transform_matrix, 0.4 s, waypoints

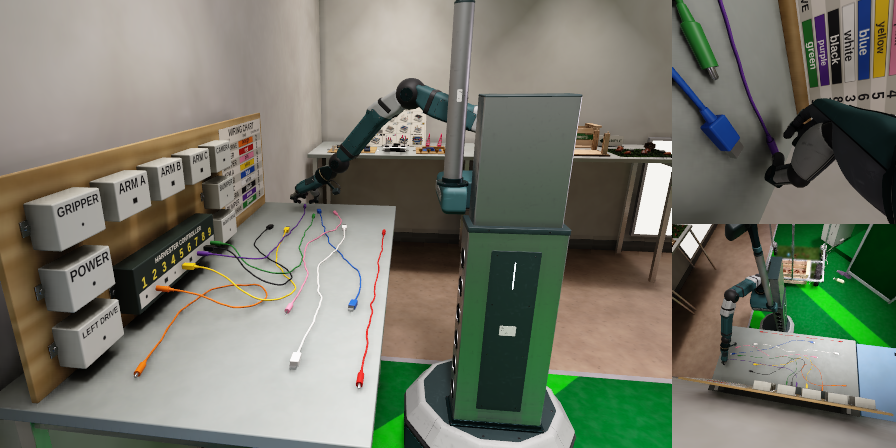R 320 687 18, 51 19 -84, -25 97 7, 17, tips 17 23 107, 17 67 108, 7 44 73. Base. Camera -1382 338 491, 94 12 -31, 13 -99 -1
matrix: -0.822 -0.245 0.514 0.320 -0.170 0.967 0.190 0.687 -0.544 0.069 -0.836 0.018; gripper: 0.017; thumb: 0.017 0.023 0.107; index: 0.017 0.067 0.108; middle: 0.007 0.044 0.073
base: 0.000 0.000 0.000

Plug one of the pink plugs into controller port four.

matrix: -0.815 -0.291 0.501 0.244 -0.207 0.954 0.217 0.559 -0.541 0.073 -0.838 0.047; gripper: 0.015; thumb: 0.017 0.026 0.106; middle: 0.007 0.044 0.074
